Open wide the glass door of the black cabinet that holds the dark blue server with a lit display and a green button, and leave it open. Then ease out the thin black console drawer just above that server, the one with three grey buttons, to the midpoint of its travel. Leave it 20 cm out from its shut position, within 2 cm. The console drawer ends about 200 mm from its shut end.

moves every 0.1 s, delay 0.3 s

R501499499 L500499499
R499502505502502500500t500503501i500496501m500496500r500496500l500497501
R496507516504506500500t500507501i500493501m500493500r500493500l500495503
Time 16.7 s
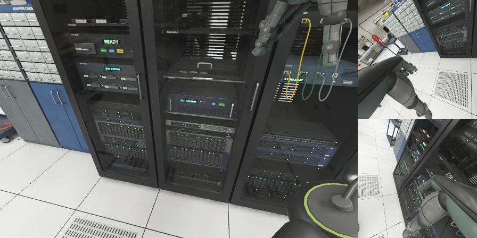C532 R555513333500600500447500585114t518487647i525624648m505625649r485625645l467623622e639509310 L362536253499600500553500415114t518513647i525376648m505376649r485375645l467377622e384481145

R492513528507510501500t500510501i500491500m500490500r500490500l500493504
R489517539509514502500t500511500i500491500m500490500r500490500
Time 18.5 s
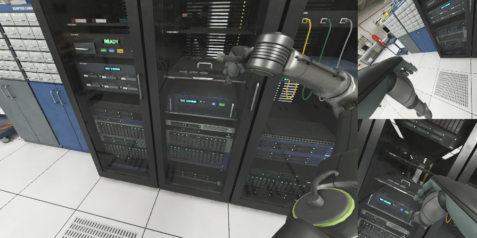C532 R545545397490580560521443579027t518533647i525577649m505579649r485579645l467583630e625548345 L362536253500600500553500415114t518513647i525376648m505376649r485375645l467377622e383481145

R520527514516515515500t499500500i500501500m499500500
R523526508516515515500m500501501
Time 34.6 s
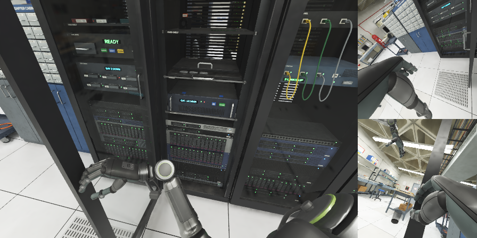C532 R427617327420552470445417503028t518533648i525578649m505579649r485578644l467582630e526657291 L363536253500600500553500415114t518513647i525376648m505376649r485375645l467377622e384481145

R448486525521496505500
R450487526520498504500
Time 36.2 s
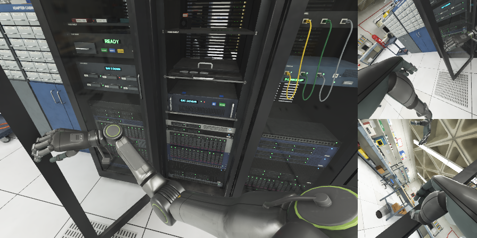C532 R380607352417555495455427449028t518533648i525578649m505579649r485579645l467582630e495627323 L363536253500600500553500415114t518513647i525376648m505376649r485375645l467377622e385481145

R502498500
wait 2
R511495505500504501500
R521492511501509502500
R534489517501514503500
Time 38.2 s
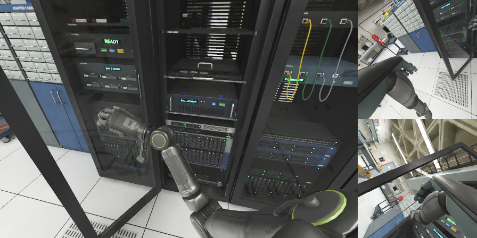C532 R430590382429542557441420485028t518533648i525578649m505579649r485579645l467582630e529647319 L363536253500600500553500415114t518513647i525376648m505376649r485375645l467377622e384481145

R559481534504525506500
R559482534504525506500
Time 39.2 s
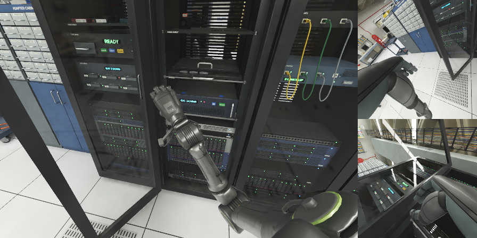C532 R480575411475526593457411513028t518533648i525578649m505579649r485579645l467582630e554645327 L363536253500600500553500415114t518513647i525376648m505376649r485375645l467377622e384482145

R555487542505525508500
R552489543505524509500
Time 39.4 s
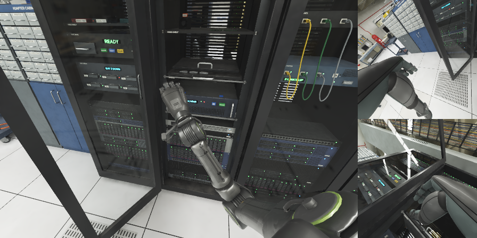C532 R489572418486523596463409516028t518533648i525578649m505579649r485579645l467582630e558643329 L363536253500600500553500415114t518513647i525376648m505376649r485375645l467377622e384481145

R547491543505522509500
R540494540504519508500
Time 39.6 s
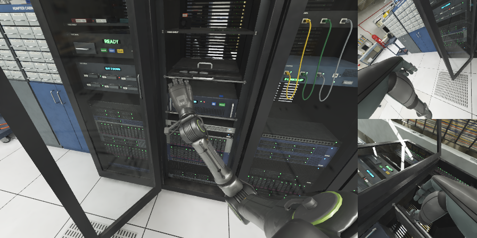C532 R499570424498520598469407519028t518533648i525578649m505579649r485579645l467582630e561641332 L363536253500600500553500415114t518513647i525376648m505376649r485375645l467377622e384481145

R533495536504515507500
R525497529503512505500
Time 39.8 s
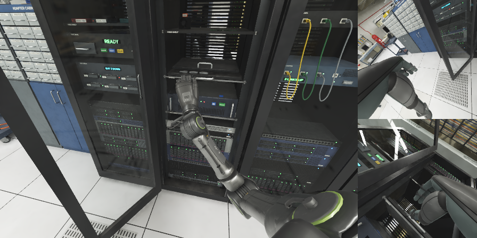C532 R508568431510518598476405520028t518533648i525578649m505579649r485579645l467582630e563638335 L363536253500600500553500415114t518513647i525376648m505376649r485375645l467377622e384481145

R518498523502509504500
R512499514
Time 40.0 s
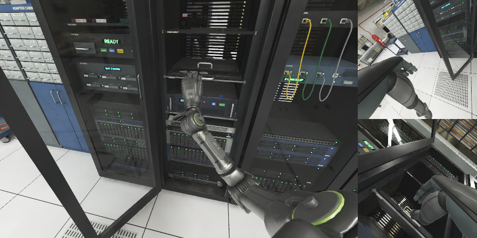C532 R515567438519516597483403519028t518533648i525578649m505579649r485579645l467582630e564635338 L363536253500600500553500415114t518513647i525376648m505376649r485375645l467377622e384481145

hold
hold
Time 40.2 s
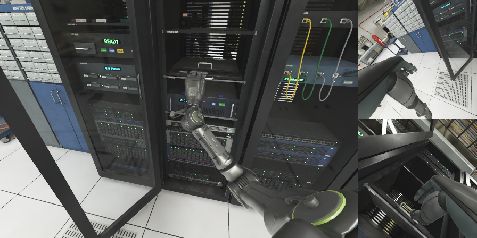C532 R520567443526515596488402519028t518533648i525578649m505579649r485579645l467582630e564633341 L363536253500600500553500415114t518513647i525376648m505376649r485375645l467377622e384481145

R501499500
hold
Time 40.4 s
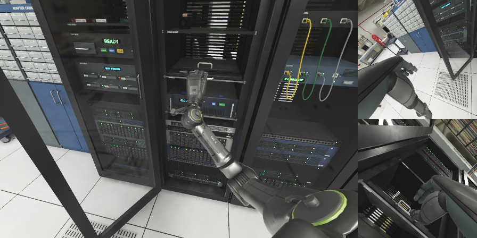C532 R522566446529515595490402518028t518533648i525578649m505579649r485579645l467582630e563632342 L363536253500600500553500415114t518513647i525376648m505376649r485375645l467377622e384481145

hold
hold
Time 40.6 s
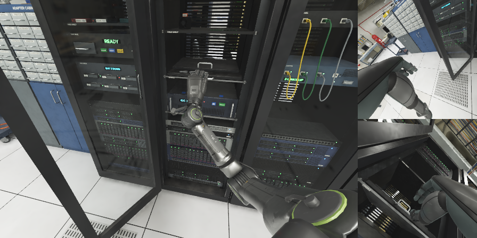C532 R523566447530515594491402518028t518533648i525578649m505579649r485579645l467582630e563632342 L363536253500600500553500415114t518513647i525376648m505376649r485375645l467377622e384481145

hold
R500499499
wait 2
R503499508500501502500
R506500518501501504500
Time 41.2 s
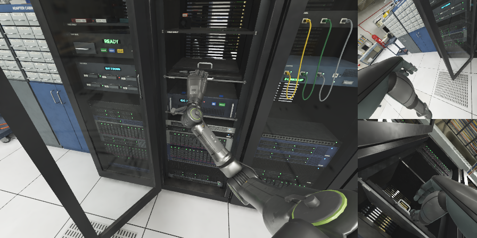C532 R523567447530515594491402518028t518533648i525578649m505579649r485579645l467582630e563632342 L363536253500600500553500415114t518513647i525376648m505376649r485375645l467377622e384481145

R510501528501501505500
R512502534501501505500
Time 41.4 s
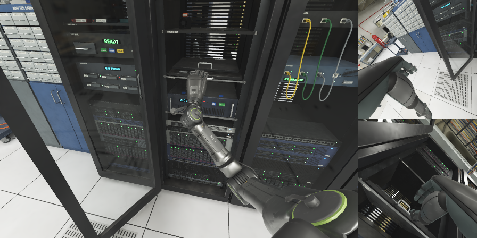C532 R523567447530515594491402518028t518533648i525578649m505579649r485579645l467582630e563632342 L363536253500600500553500415114t518513647i525376648m505376649r485375645l467377622e384481145

R513503535501501505500
R512502533501501504500
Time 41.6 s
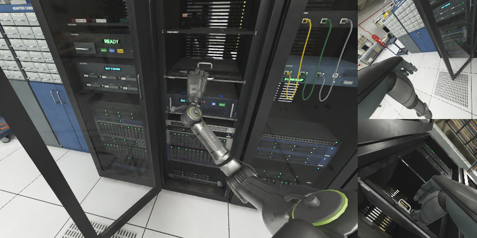C532 R523567450530515594493402518028t518533648i525578649m505579649r485579645l467582630e562631343 L363536253500600500553500415114t518513647i525376648m505376649r485375645l467377622e384481145

R511503529501500504500
R509503525t500502500m500497500r500497500l500497500
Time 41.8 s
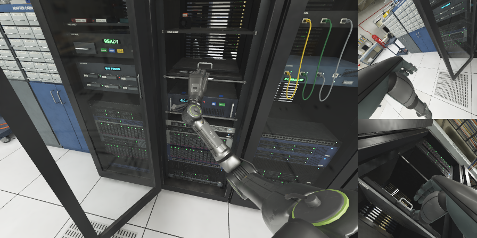C532 R525567456530516594496402518028t518533648i525578649m505579649r485579645l467582630e563628346 L363536253500600500553500415114t518513647i525376648m505376649r485375645l467377622e384481145

R508503520500500502500t500505500i500497501m500494500r500494500l500494500
R507502516
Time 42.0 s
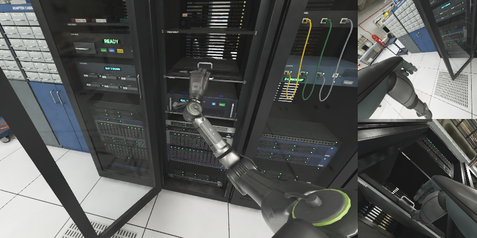C532 R527568461530516594499401517028t518533648i525578649m505579649r485579645l467582630e562625348 L363536253500600500553500415114t518513647i525376648m505376649r485375645l467377622e384481145

R505501510t500504500i500495500
Rt500503499i500497499m500498499
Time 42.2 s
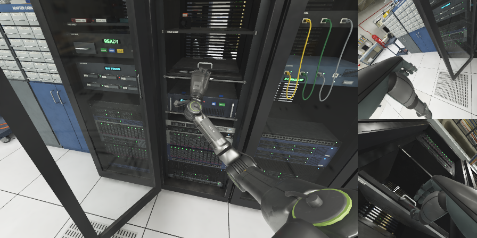C532 R528568466530516594500401517026t518534648i525578649m505577650r485577645l467580630e562623350 L363536253500600500553500415114t518513647i525376648m505376649r485375645l467377622e384482145

Rt500509498i500495499m500497499
Rt499501500i500498500m500498500r500497500l500497500
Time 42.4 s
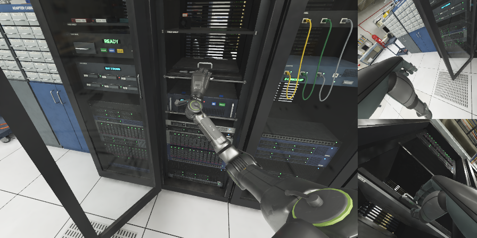C532 R530569468530516594501401517019t518537648i525576650m505573649r485573645l467576630e562622351 L363536253500600500553500415114t518513647i525376648m505376649r485375645l467377622e384482145

Rt499502501i500496501m500496501r500494500l500494500
Rt500501501i500496500m500496500l500494500
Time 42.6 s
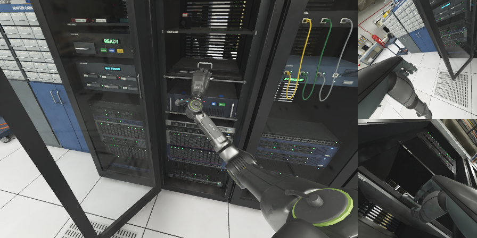C532 R530569469530516594501401517015t518539648i525573649m505572649r485573645l467576630e562621351 L363536253500600500553500415114t518513647i525376648m505376649r485375645l467377622e384482145

Rt500503501i500494500m500494500r500494499l500494500
Rt500505500i500494500m500494500r500494500l500494500
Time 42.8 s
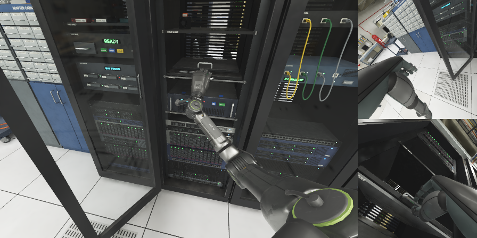C532 R530569469530516594501401517011t518542647i525572649m505571649r485571645l467574630e562621351 L363536253500600500553500415114t518513647i525376648m505376649r485375645l467377622e384482145

Rt500505500i500495500m500495500r500499500l500495500
R500499498t500502499m500499499r500498499
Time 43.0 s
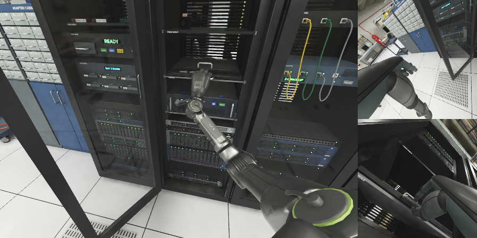C532 R530569469530516594501401517007t518543648i525568649m505568649r485567645l467570630e562621351 L363536253500600500553500415114t518513647i525376648m505376649r485375645l467377622e384482145

R499499495t502516494i500492496m500496497r500496498l500496500
R498499491t504531486i499485493m501492495r501494498
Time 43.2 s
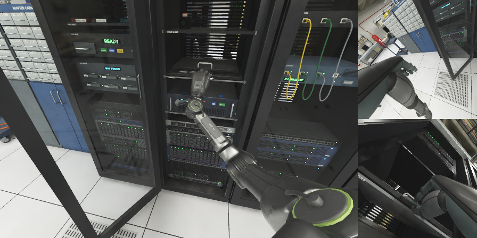C532 R530569469530516594501401517002t518545649i525565650m505564650r485566646l467566630e562621351 L363536253500600500553500415114t518513647i525376648m505376649r485375645l467377622e384482145

R497499484t505540479i499479490m501488494r501493497
R495498476t505538480r501491496
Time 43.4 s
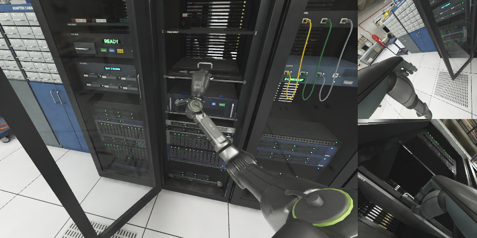C532 R530569469530516594501401517001t518545648i525564650m505564649r485566645l467564630e562621351 L363536253500600500553500415114t518513647i525376648m505376649r485375645l467377622e384481145

R493497467t505537480r501492497
R492496461
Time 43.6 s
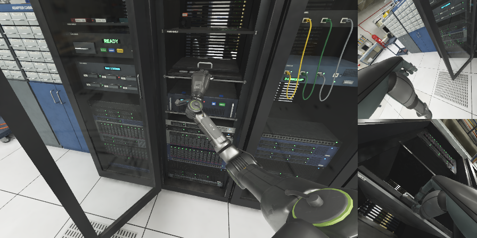C532 R530570469530517594501402517000t518549647i524564649m505564649r485567646l467562630e562621351 L363536253500600500553500415114t518513647i525376648m505376649r485375645l467377622e384481144

R491496456
R490496452
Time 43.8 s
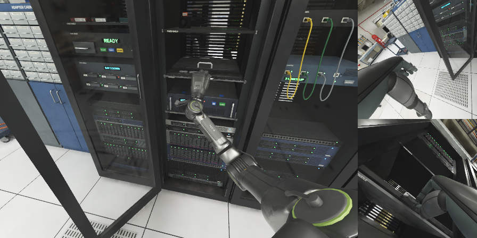C532 R529570466530517594500402518000t517550647i519564649m505563649r484567646l467561630e563622349 L363536253499600500553500415114t518513647i525376648m505376649r485375645l467377622e384482143

R489496449
R488496447
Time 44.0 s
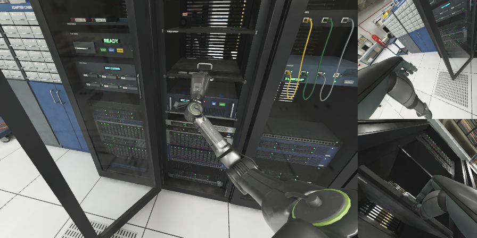C532 R528570461530517594500402518000t518550647i519564649m505563649r485567646l467561630e563625347 L363536253499600500553500415114t518513647i525376648m505376649r485375645l467377622e383482143

R488496447
R488496447
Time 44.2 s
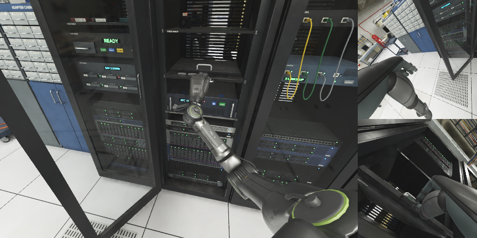C532 R527570454530517594500402518000t518550647i519564649m505563649r485567646l467561630e563628345 L363536253499600500553500415114t518513647i525376648m505376649r485375645l467377622e383482143

R489496447
R489496449
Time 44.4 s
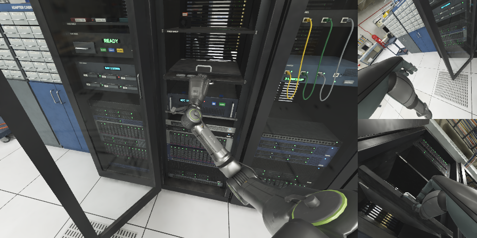C532 R525570447530517594500402518000t518550647i520564649m505563649r485567646l467561630e563631341 L363536253499600500553500415114t518513647i525376648m505376649r485375645l467377622e384482144

R489496452
R490496456
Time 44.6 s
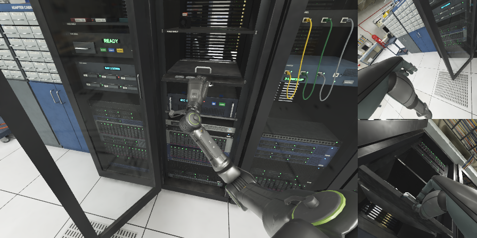C532 R523570440530517594500402518000t518550647i520564649m505563649r485567646l467561630e561635338 L363536253499600500553500415114t518513647i525376648m505376649r485375645l467377622e384482144

R491496461
R492496466
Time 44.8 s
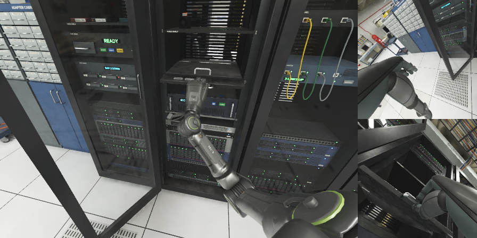C532 R522570433530517594500402518000t518550647i520564649m505563649r485567646l467561630e559638334 L363536253499600500553500415114t518513647i525376648m505376649r485375645l467377622e384482144

R494496472
R495496477t504528487i503482493m500492496r501494497
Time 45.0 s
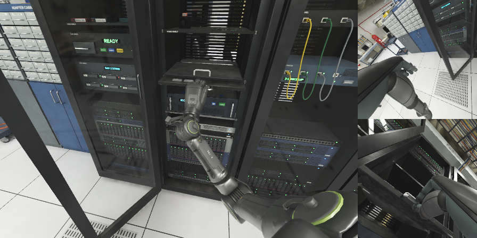C532 R520570427530517594500402518000t517550647i520564649m505563649r485567646l467561630e557641331 L363536253499600500553500415114t518513647i525376648m505376649r485375645l467377622e384482144

Rt501510496i502494498m500497498r500498499
Rt500499500i499500500m501500500r500501500
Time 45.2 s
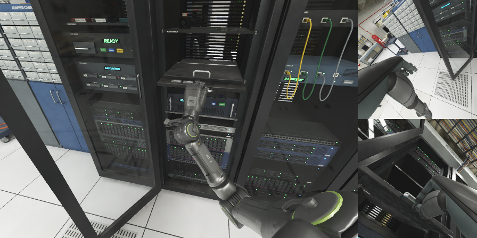C532 R519570423530517594500402518000t517550647i520564649m505563649r485567646l467561630e554644328 L363536253499600500553500415114t518513647i525376648m505376649r485375645l467377622e384482144

Ri499500500m501500500l500501500
Ri499500499m500500499l500502500
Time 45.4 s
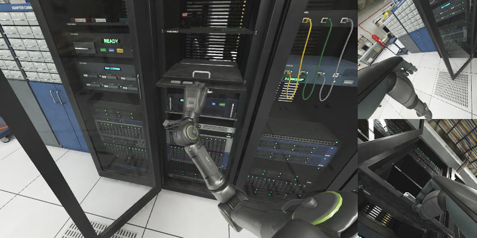C532 R519570420530517594500402518000t517550647i520564649m505564649r485567646l467561630e553645326 L363536253499600500553500415114t518513647i525376648m505376649r485375645l467377622e384482144

Rt500501499i500500499m500500499r500501500l500502500
Rt500500499i500501499m500501498r500503500l500504500
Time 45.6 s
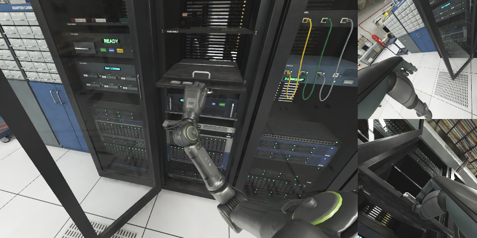C532 R518570420530517594500402518001t517547647i520566649m505565650r484569646l467561630e552646326 L363536253499600500553500415114t518513647i525376648m505376649r485375645l467377622e384482144

Rt501496499i501505499m500505498r500506499l501506500
Rt501491500i503508500m500508499r501507499l500513500
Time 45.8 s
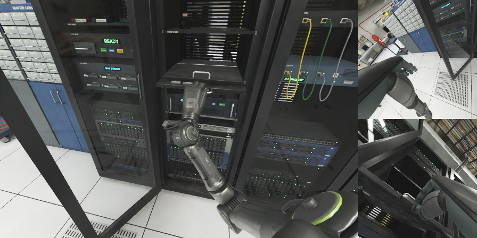C532 R518569419530517594501402517004t517545648i519568649m505567651r485569646l467563630e552646326 L363536253500600500553500415114t518513647i525376648m505376649r485375645l467377622e384482144

R501499498t501490500i504506500m500506500l501508499 L501499499
Rt500494501l500507499
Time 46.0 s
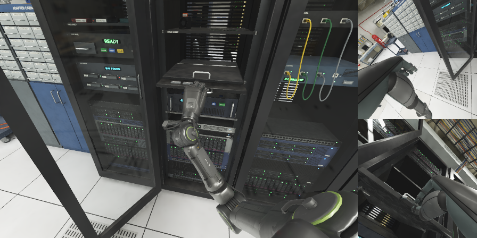C532 R518569419530517594501401517007t517544647i519569649m505569650r485571646l467565630e552646325 L363536253500600500553500415114t518513647i525376648m505376649r485375645l467377622e384482145

Rt500499500i503500500l499505500
R501499499t500499501i502502501m500502500r500502500l499506500
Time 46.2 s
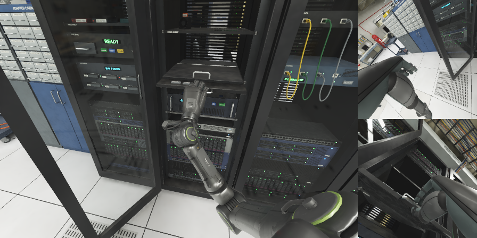C532 R518569419530516594501401517018t518539647i521574649m505574649r485575645l468573630e551646325 L363536253500600500553500415114t518513647i525376648m505376649r485375645l467377622e384482145

R500498495t500495500i501506500m500506500r500505500l499508500
R498497490t500492500i500509500m500509500r500508500l500509500
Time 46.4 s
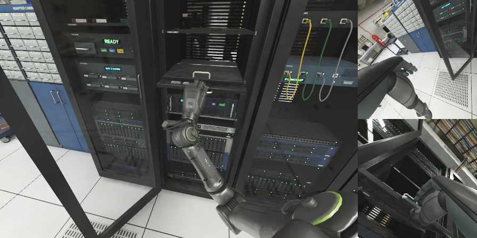C532 R518569419530516594501401517023t518535648i523575649m505576649r485577645l468576630e551646325 L363536253500600500553500415114t518513647i525376648m505376649r485375645l467377622e384481145

R495496483t500490500i500511500m500511500r500510500l500510500
R493495476t500489500i500511500m500511500r500511500l500511500
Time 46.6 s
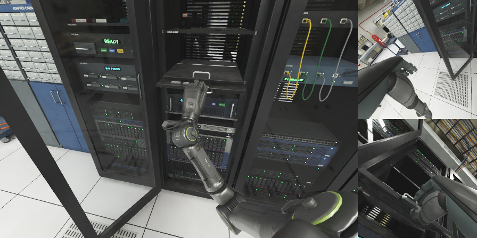C532 R518569419530516594501401517024t518534648i525577649m505577649r485578645l467580630e551646325 L363536253500600500553500415114t518513647i525376648m505376649r485375645l467377622e384481145

R491494469t500489500i500510500m500510500r500510499l500509500
R490494465l500506500
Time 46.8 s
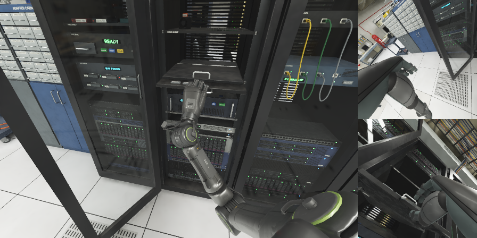C532 R518569417530517594501401517036t518529648i525583649m505583649r485583645l467586630e550646325 L363536253500600500553500415114t518513647i525376648m505376649r485375645l467377622e384481145

R490494465r500503500l500503500
R491494467t500499500
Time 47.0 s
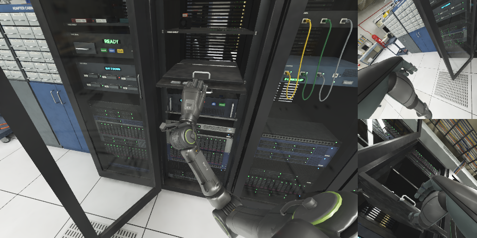C532 R516568413530516594501401517050t518522648i525590649m505590649r485591645l467593630e547648322 L363536253500600500553500415114t518513647i525376648m505376649r485375645l467377622e384481145

R494494473
R496496479
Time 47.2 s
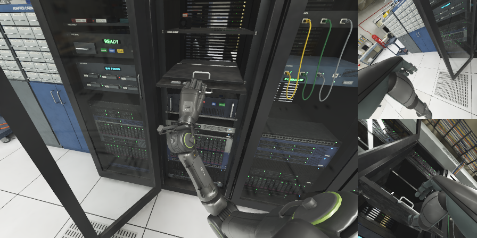C532 R514567407530517594501401517059t518517648i525594649m505594649r485595644l467597630e543650318 L363536253500600500553500415114t518513647i525376648m505376649r485375645l467377622e384481145

R498497487
hold
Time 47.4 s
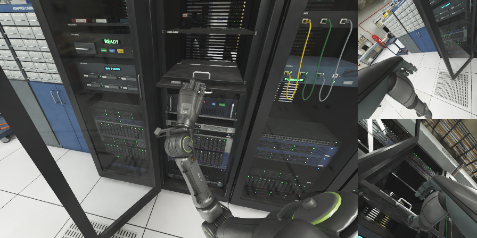C532 R513566402530516594501401517060t518517648i525594649m505595649r485595645l467597630e537651314 L363536253500600500553500415114t518513647i525376648m505376649r485375645l467377622e384481145

hold
R502499499500500501500
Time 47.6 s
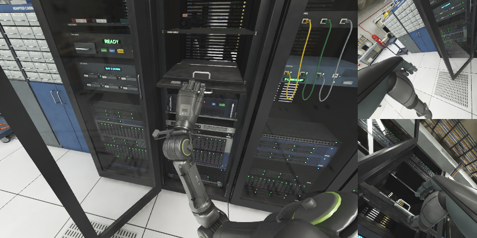C532 R512566399530516594501401517060t518517648i525594649m505595649r485595645l467597630e533652310 L363536253500600500553500415114t518513647i525376648m505376649r485375645l467377622e384481145

hold
hold
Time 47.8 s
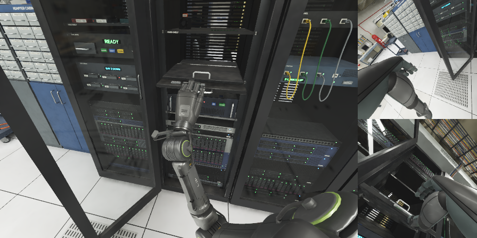C532 R512565398530516594501401517060t518517648i525594649m505595649r485595645l467597630e531653309 L363536253500600500553500415114t518513647i525376648m505376649r485375645l467377622e384481145

hold
hold
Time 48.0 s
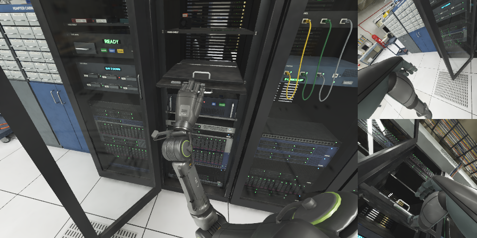C532 R512565398530517594501401517060t518517648i525594649m505595649r485595645l467597630e531653309 L363536253500600500553500415114t518513647i525376648m505376649r485375645l467377622e384481145

R501500500
hold
